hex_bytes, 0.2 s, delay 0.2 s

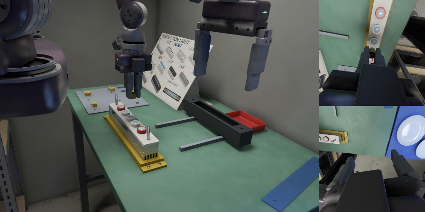R 121 112 419, 0 100 0, 71 0 -70, 94. L -66 255 689, 0 100 1, -88 0 -47, 16. Base. Camera 405, 2 39 92, 100 -5 0

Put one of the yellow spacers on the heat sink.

800800800800800800000A1083A7FA800800800FFD800800800
